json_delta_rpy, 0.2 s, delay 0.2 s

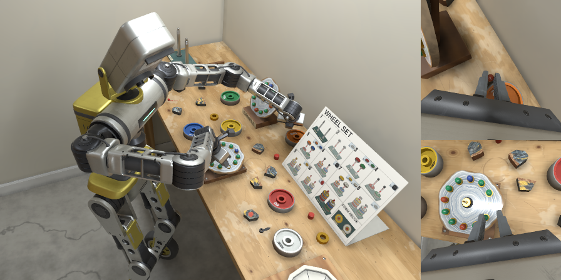R 327 149 92, 20 42 -89, 90 -44 0, 26. L 506 537 52, -5 60 -80, 100 9 0, 14. Base. Camera 638 -797 1088, -27 70 -66, 93 38 2

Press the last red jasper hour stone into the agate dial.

{"right": {"position": {"x": 31.7, "y": -31.3, "z": -6.5}, "rotation": {"roll": 0.1, "pitch": 0.0, "yaw": 0.7}}, "left": {"position": {"x": -19.7, "y": -42.5, "z": 6.1}, "rotation": {"roll": -0.1, "pitch": 0.0, "yaw": -6.5}, "grip": 0.00}}
